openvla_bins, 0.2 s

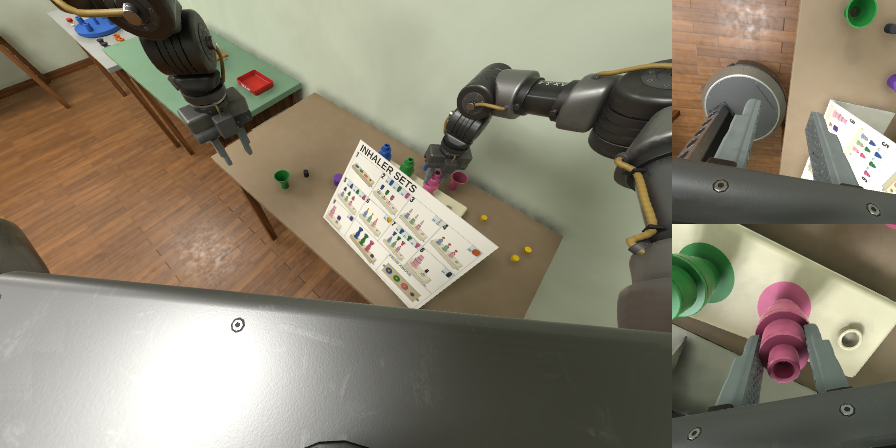R 313 -143 715, 0 47 88, 100 8 -4, 35. L -222 -158 503, 0 47 88, 77 -57 30, 40. Camera 1540, 0 -47 -88

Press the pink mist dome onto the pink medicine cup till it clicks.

128 128 128 128 128 128 56 128 128 128 128 128 128 93
